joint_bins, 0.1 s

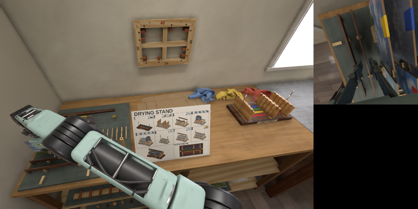R joints -58 71 -10 41 10 68 140, 432 563 89, 1 0 -100, 100 2 1, 25. Torso joints 452. Base. Camera 3 122 746, 74 -11 -67, -15 -99 0

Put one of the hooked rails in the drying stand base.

128 130 128 128 128 127 128 45 128 128 128 128
